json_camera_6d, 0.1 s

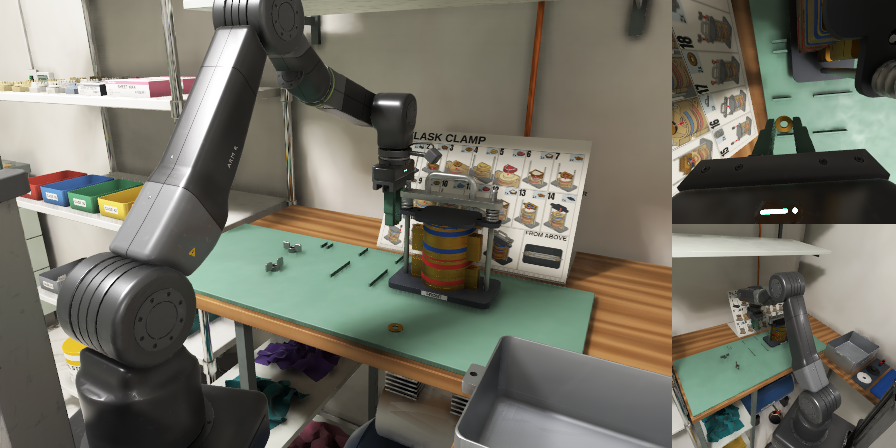R 124 -13 1057, 2 94 33, -51 29 -81, 25. Base. Camera 448, -2 -94 -33
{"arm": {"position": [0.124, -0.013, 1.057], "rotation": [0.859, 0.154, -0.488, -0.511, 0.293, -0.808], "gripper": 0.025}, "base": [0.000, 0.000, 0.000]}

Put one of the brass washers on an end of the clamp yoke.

{"arm": {"position": [0.121, -0.055, 1.019], "rotation": [0.859, 0.153, -0.488, -0.511, 0.289, -0.810], "gripper": 0.000}, "base": [0.000, 0.000, 0.000]}
